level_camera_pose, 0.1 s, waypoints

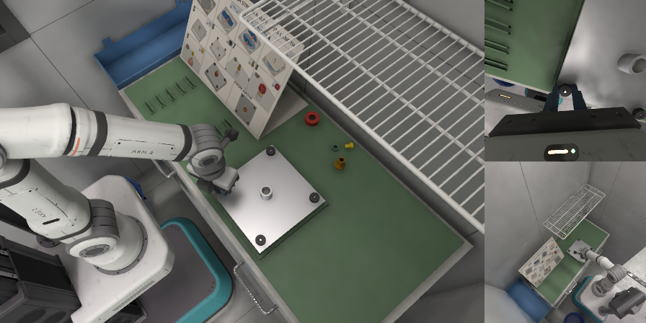R -129 811 337, 0 100 1, 88 0 -48, 23. Base. Camera 868, -8 89 45, 100 9 0
R468703334500600501588500452023 B500500500

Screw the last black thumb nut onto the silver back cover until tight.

R468703334500600501588500452033
